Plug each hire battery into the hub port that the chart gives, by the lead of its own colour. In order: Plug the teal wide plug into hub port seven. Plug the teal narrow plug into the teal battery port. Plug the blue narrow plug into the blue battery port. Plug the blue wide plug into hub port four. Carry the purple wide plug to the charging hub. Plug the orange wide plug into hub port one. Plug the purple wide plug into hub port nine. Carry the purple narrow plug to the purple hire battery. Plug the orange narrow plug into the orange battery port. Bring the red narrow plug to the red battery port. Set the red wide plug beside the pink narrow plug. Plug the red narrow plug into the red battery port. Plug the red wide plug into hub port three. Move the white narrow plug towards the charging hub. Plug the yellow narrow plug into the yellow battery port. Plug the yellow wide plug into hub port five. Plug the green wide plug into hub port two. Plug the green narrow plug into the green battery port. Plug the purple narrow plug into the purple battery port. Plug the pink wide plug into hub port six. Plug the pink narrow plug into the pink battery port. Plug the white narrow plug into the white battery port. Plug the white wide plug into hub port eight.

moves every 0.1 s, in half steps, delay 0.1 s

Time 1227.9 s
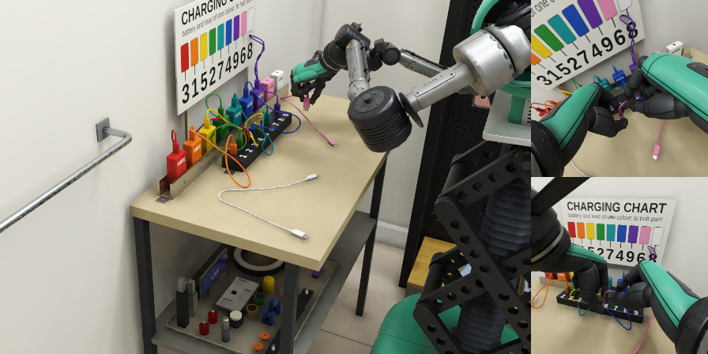C530 R534651626438568461423453543000t515539625i517551625m507545563r490543556l478542551e665654632 L533657617504597522593505464002t515466624i517442625m506457571r490460562l479461557e559622512

Lm500500497r500500497l500500498
Lm500500497r500500497l500500498
hold
Lm500500497r500499498l500499498
hold
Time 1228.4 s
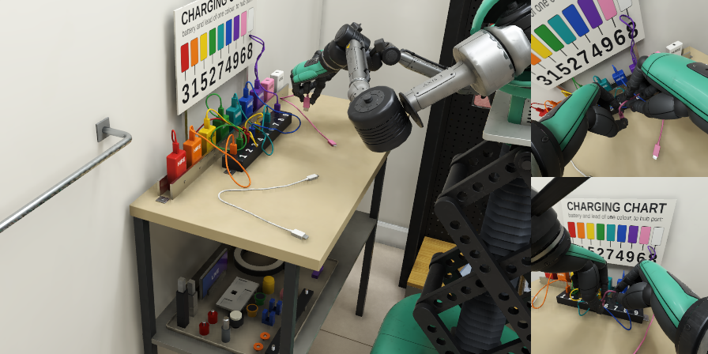C530 R534651626438568461423453543000t515539625i517551625m507545563r490543556l478542551e665654632 L533657617504597522593505464002t515466624i516442625m506456567r490460559l479460553e559622512

Lm500500497r500499499
hold
Rt501513496i502489496m500500501r499499501l500500501 Lm500499498r499499499l500499499
Rt500504498i500499499m500499505r500497503l501498502
Rt500494499i499509500m500499506r500497508l500499504
Rt500490500i499513500m500498508r500499505l500498505 Lr500499499
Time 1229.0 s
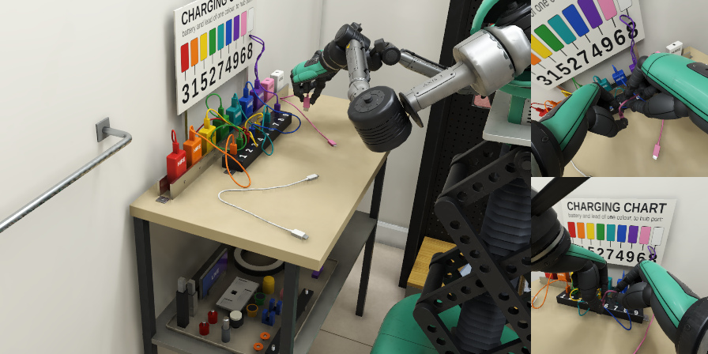C530 R534651626438568461423453543000t515539625i517552626m507545564r490542557l478541552e665654632 L533657617504597522593505464003t515466624i516442625m506455563r490458557l478458551e559622512

Rt500488500i498514500m500499507r500500503l500499504
Rt500494500i499507500r500500502l500500502
Rl501500502
Rr500500502
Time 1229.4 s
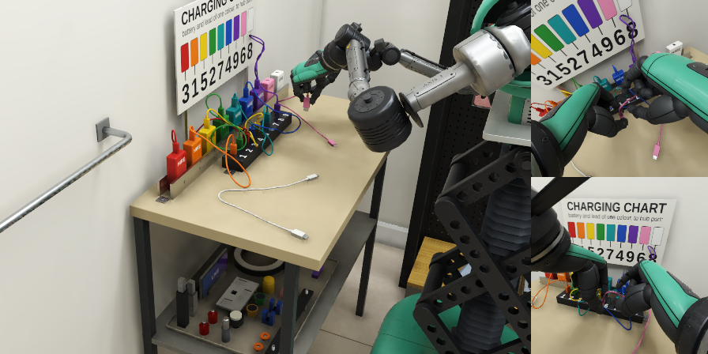C530 R534651626438568461423453543010t515529624i515565625m507543574r490540563l478540557e665654632 L533657617504597522593505464003t515466624i516442625m506455563r490458556l478458551e559622512

Rr500500502l501500502
Rr500500502
Rl500500501
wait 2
R504492500t500497500i500502500
R508484503
R515474509t500498500i500502500
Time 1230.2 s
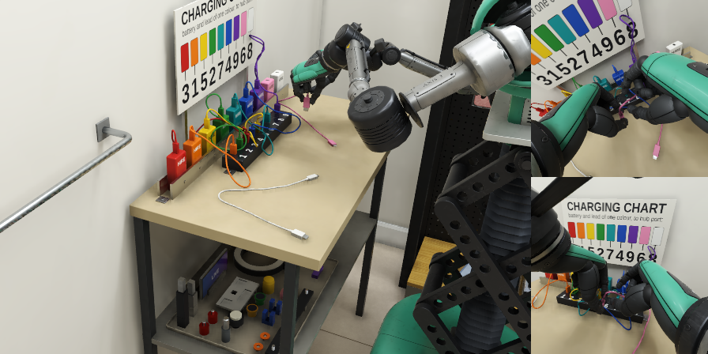C530 R535651626438568461423453543011t515528624i515565625m507543574r490540566l479539559e665654632 L533657617504597522593505464003t515466624i516442625m506455563r490458556l478458551e559622512

R521468513
R525466517496498500500
R527470523490496498500
R529482531481494497500
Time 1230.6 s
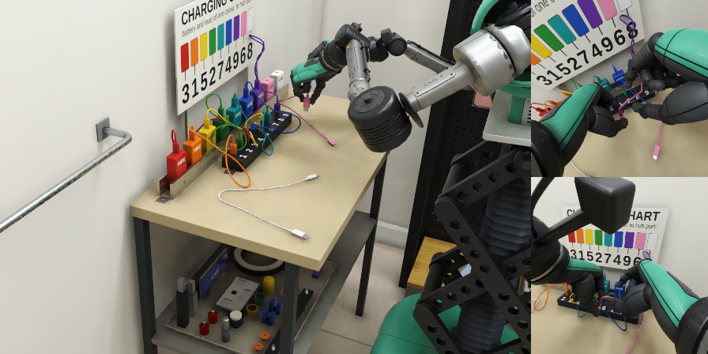C530 R539645628438567460422454543014t515526624i515567625m507543574r490540566l479539559e667653635 L533657617504597522593505464003t515466624i516442625m506455563r490458556l478458551e559622512

R531494537474492496500
R533502540469490494500
R535506539466488493500
R533508540465488494500
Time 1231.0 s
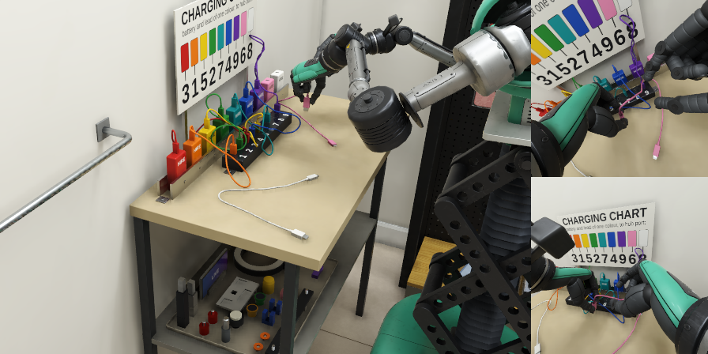C530 R545642635442561446419464546014t515526624i515567625m507543574r490540566l479539559e673649645 L533657617504597522593505464003t515466624i516442625m506455563r490458556l478458551e559622512

R531512541465490494500
R522520541465490494500
R513532540465490495500
R502546540465490495500
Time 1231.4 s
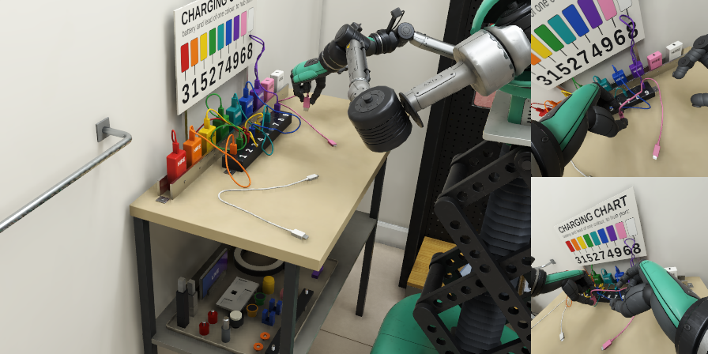C530 R552645643450548428414480547014t515526624i515567625m507543574r490540566l479539559e679644654 L533657617504597522593505464003t515466624i516442625m506455563r490458556l478458551e559622512

R492556541467490495500
R486560537470490496500
R486556532472490495500
R491542524479494496500
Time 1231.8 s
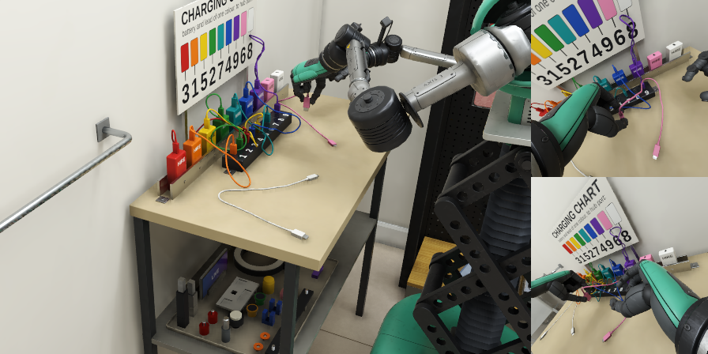C530 R552654650456532416410492544014t515526624i515567625m507543574r490540566l479539559e673646653 L533657617503597522593505464003t515466624i516442625m506455563r490458556l478458551e559622512

R496526515488496497500
R499514507495498498500
hold
hold
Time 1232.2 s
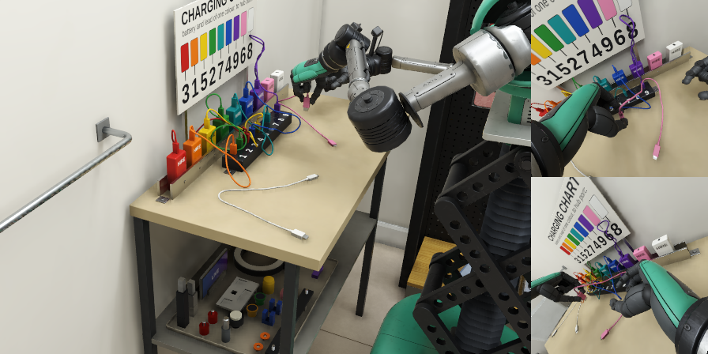C530 R550662655461521410408500540014t515526624i515567625m507543574r490540566l479539559e667647652 L533657617503597522593505464003t515466624i516442625m506455563r490458556l478458551e559622512

hold
hold
L482496504504500498500
L461494506509502496500
L437492510517504495500
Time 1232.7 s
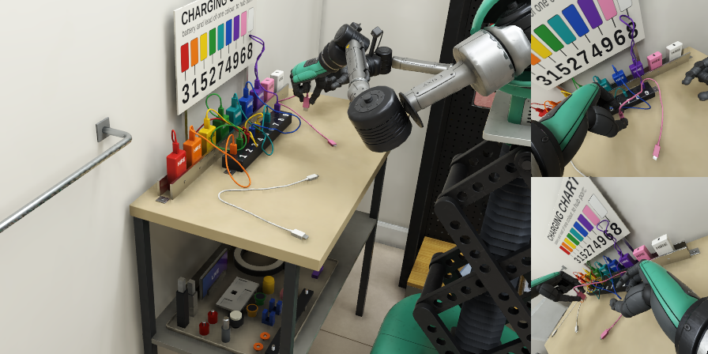C530 R550662655461521411408500540014t515526624i515567625m507543574r490540566l479539559e667647652 L531656617504597523593505464003t515466624i516442625m506455563r490458556l478458551e559622512

L420492511521504493500
L413492512521504493500
L417492514519504494500e491486508
L427498519514502496500
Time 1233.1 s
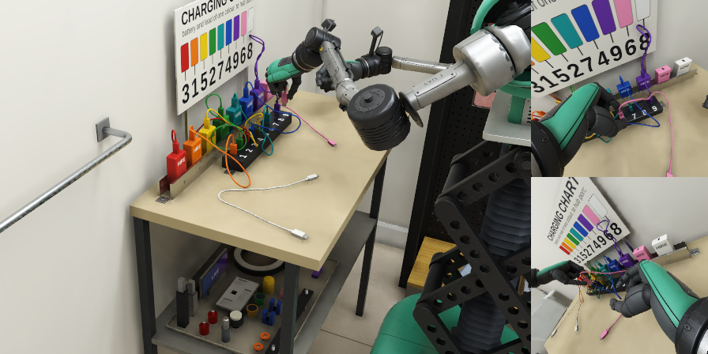C530 R550662655461521411408500540014t515526624i515567625m507543574r490540566l479539559e667647652 L516655620509593535592505462003t515466624i516442625m506455563r490458556l478458551e558621511

L439504520508502499500
L455514517504500498500
L469518514
L484520507
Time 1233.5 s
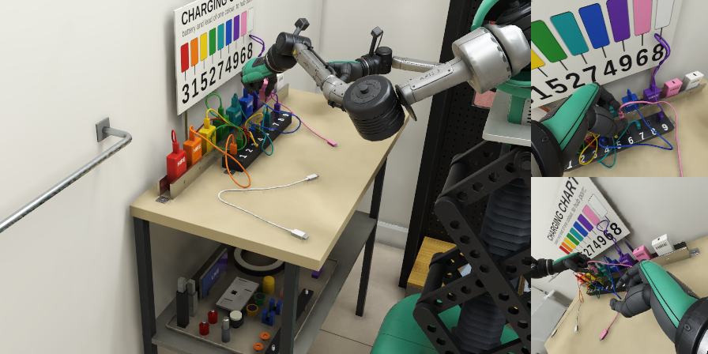C530 R550662655461521411408501540014t515526624i515567625m507543574r490540566l479539559e667647652 L503656624513590541592505461003t515466624i516442625m506455563r490458556l478458551e556619517

L495518502
hold
L502504499
hold
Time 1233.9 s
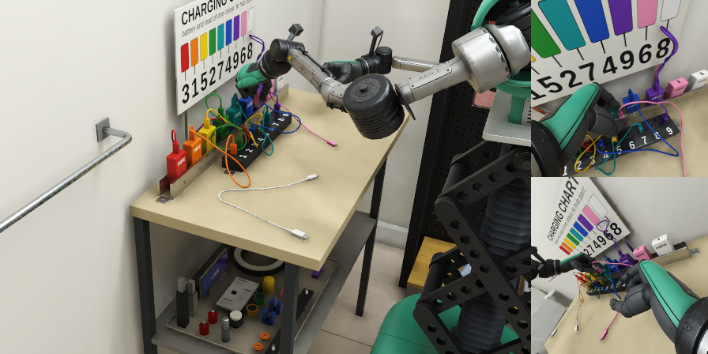C530 R550662655461521411408501540014t515526624i515567625m507543574r490540566l479539559e667647652 L501659625512590541592505461003t515466624i516442625m506455563r490458556l478458551e557619519

hold
hold
L504510498499496503500
L505522498499494503500
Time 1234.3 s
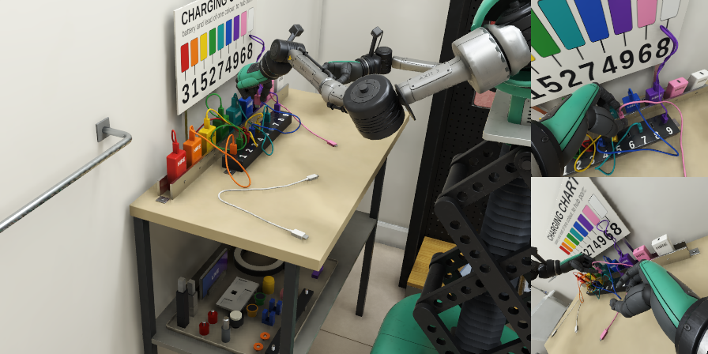C530 R550662655461521411408500540014t515526624i515567625m507543574r490540566l479539559e667647652 L501659625512590541592505462003t515466624i516442625m506455563r490458556l478458551e557620519

L507532497498494501500
L505534498498494501500
L504534498
L502528499
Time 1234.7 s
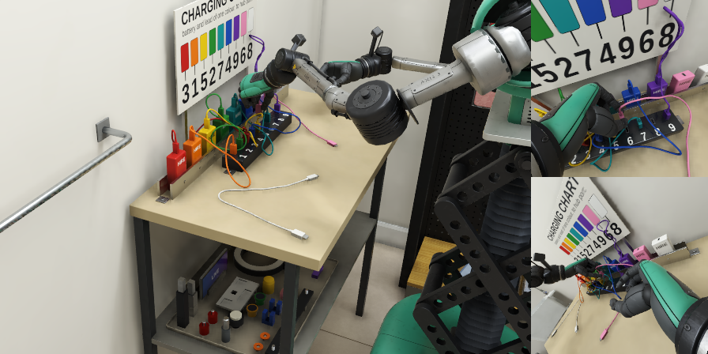C530 R550662655461521411408500540014t515526624i515567625m507543574r490540566l479539559e667647652 L502666624509591540594506466003t515466624i516442625m506455563r490458556l478458551e558622519

L507522497
L511514495
L513508494
L511506495
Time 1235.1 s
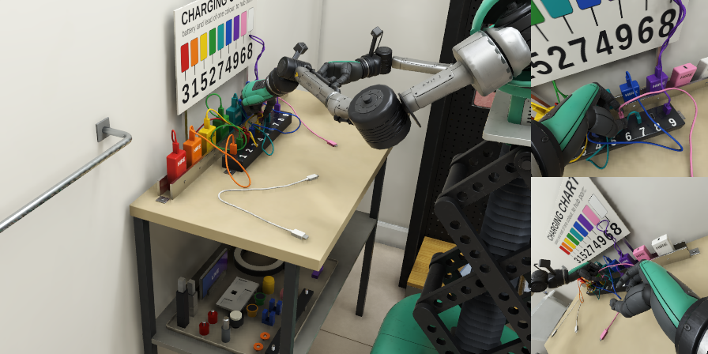C530 R550662655461521411408500540014t515526624i515567625m507543574r490540566l479539559e667647652 L504670624509591540594506466003t515466624i516442625m506455563r490458556l478458551e560624519

hold
L502502499
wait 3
L500502500t503473489i505527488r500499500
L500506500t503472488i505527487
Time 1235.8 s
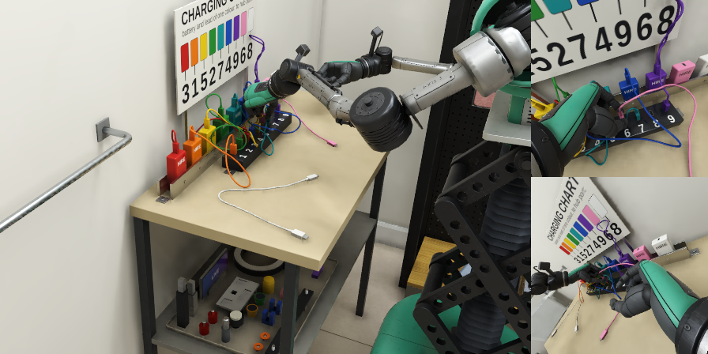C530 R550662655461521411408500540014t515526624i515567625m507543574r490540566l479539559e667647652 L505671623509591540594506466003t515466624i516442625m506455563r490458556l478458551e560625518

L500508500
L500508500i505528487
L500506500e497496499
L499508498
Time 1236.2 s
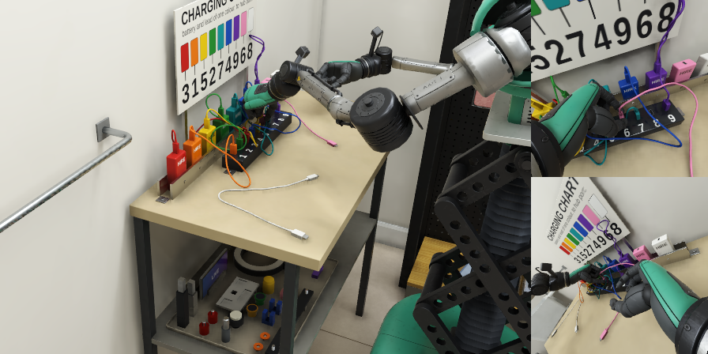C530 R550662655461521411408500540014t515526624i515567625m507543574r490540566l479539559e667647652 L505673623509591541594506466002t514466624i517442625m506455563r490457556l478458551e561626518

hold
hold
hold
hold
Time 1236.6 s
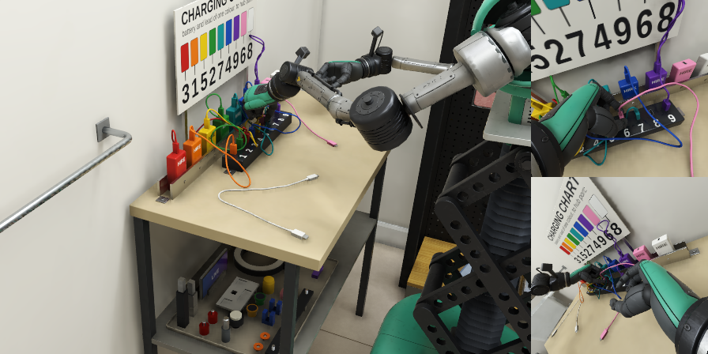C530 R550662655461521411408500540014t515526624i515567625m507543574r490540566l479539559e667647652 L505673623509591541594506466002t515466624i516442625m506455563r490457556l478458551e560625518

hold
L499502498
L500498500
L502496499
hold
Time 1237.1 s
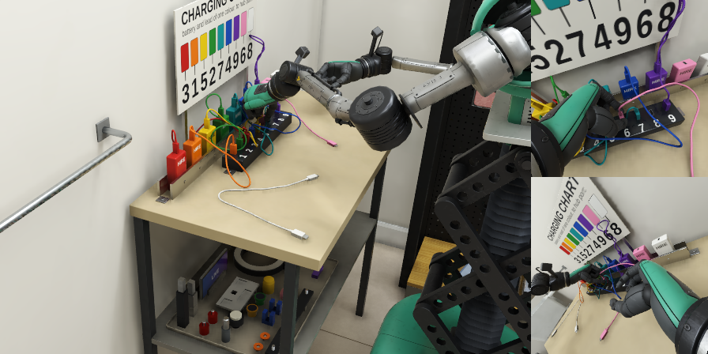C530 R550662655461521411408500540014t515526624i515567625m507543574r490540566l479539559e667647652 L505673623509591540594506466002t514466624i516441626m506455563r490457556l478458551e560625518

R500498500 L503502497
L502504499
L502506499
L500506500
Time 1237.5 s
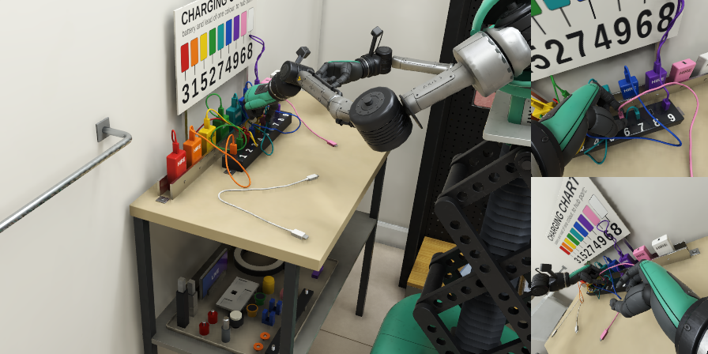C530 R550662655461521411408500540014t515526624i515567625m507543574r490540566l479539559e667647652 L505673623509591541594506466002t514466624i516441626m506455563r490457556l478458551e560625517

L499506498
hold
hold
hold
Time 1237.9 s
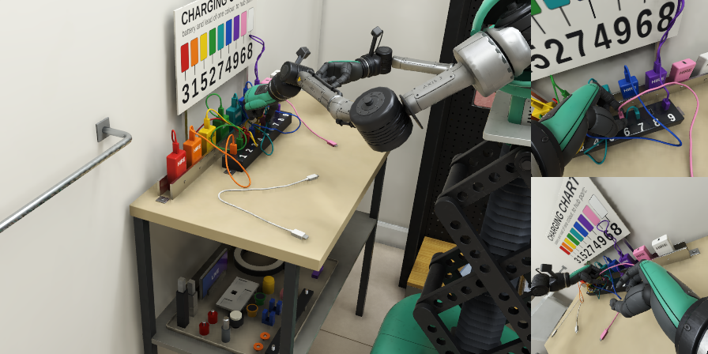C530 R550662655461521411408500540014t515526624i515567625m507543574r490540566l479539559e667647652 L505673623509591541594506466002t514466624i516441626m506455563r490457556l478458551e560625518

hold
L501508497t504470487i506530485
hold
L499510498t504469487i506531485
L500510500
L499510498
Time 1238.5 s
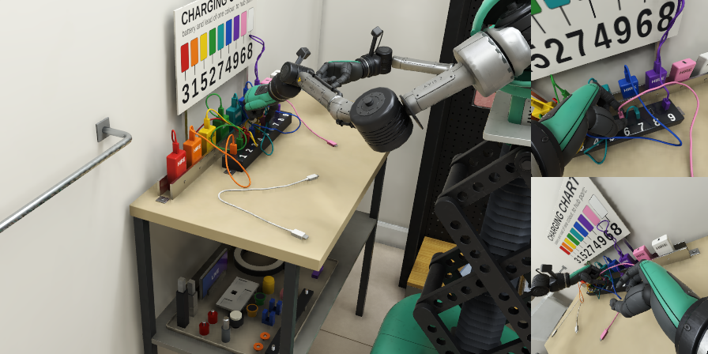C530 R550662655461521411408500540014t515526624i515567625m507543574r490540566l479539559e667647652 L505673623509591541594506466002t514466624i516441626m506455563r490457556l478458551e560625517

L500510496
hold
L499510498
hold
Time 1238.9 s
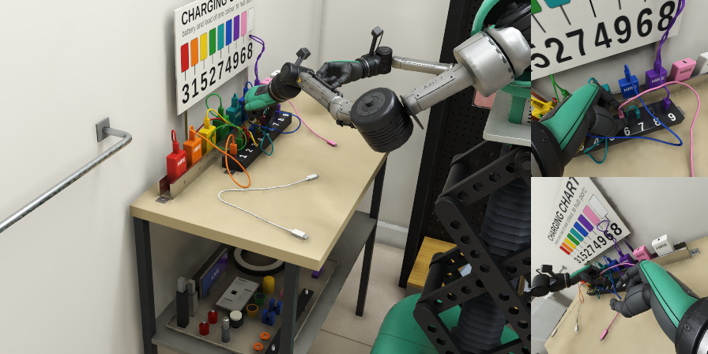C530 R550662655461521411408500540014t515526624i515567625m507543574r490540566l479539559e667647652 L505673623509591541594507466002t515465624i516441626m506455563r490457556l478458551e561625517

hold
hold
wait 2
L500504500
L500496500t504471487i506530485
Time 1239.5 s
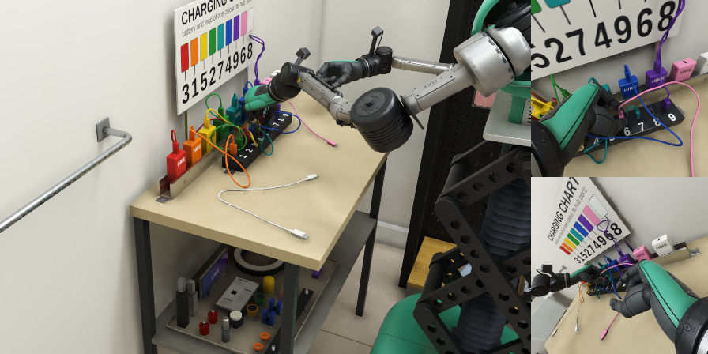C530 R550662655461521411408500540014t515526624i515567625m507543574r490540566l479539559e667647652 L505673623509591541594507466002t515465624i516441626m506455563r490457556l478458551e561625517

L498496501
Lt504472488i506529486
L499500498
L499504498
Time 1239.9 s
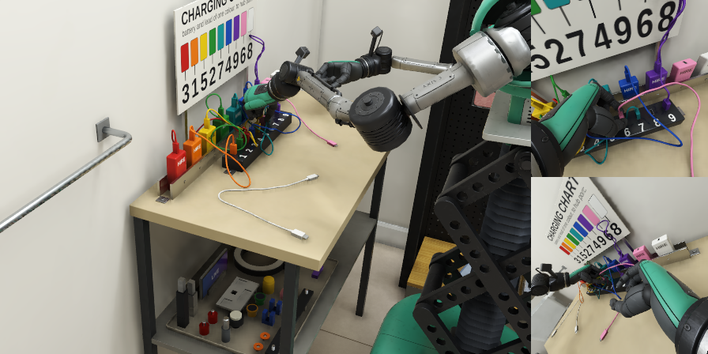C530 R550662655461521411408501540014t515526624i515567625m507543574r490540566l479539559e667647652 L505673623509591540594506466002t514466624i516441626m506455563r490457556l478458551e560625518

L499506498
L502508499
hold
L499508498
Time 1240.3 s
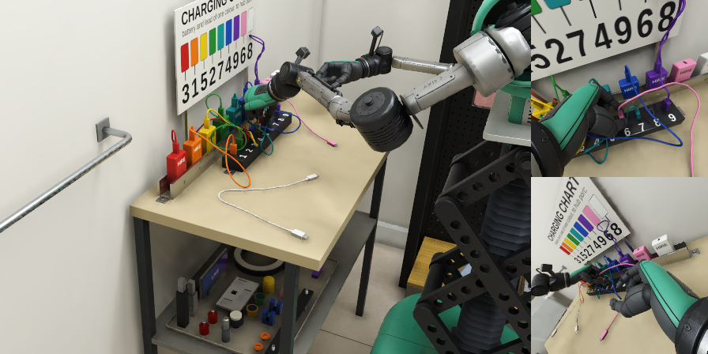C530 R550662655461521411408500540014t515526624i515567625m507543574r490540566l479539559e667647652 L505673623509591541594506466002t515466624i516441626m506455563r490457556l478458551e560625517

L499508498i505528487
hold
hold
L499510498t504467485i506534483
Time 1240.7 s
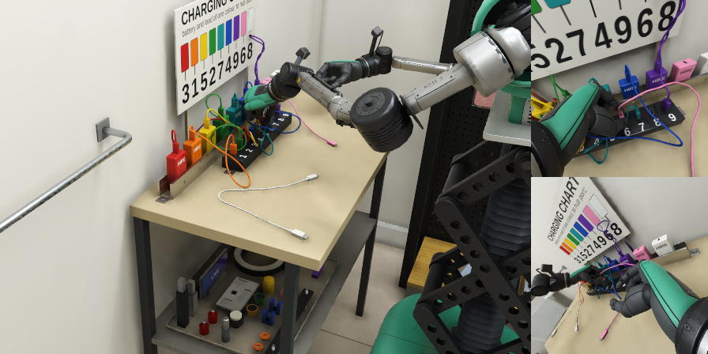C530 R550662655461521411408500540014t515526624i515567625m507543574r490540566l479539559e667647652 L505673623509591541594506466002t515466624i517441626m506455563r490457556l478458551e561625517

L499512498t505466484i506535481
L500514500
L501516502t504465483i507535481
L500516500t504465483
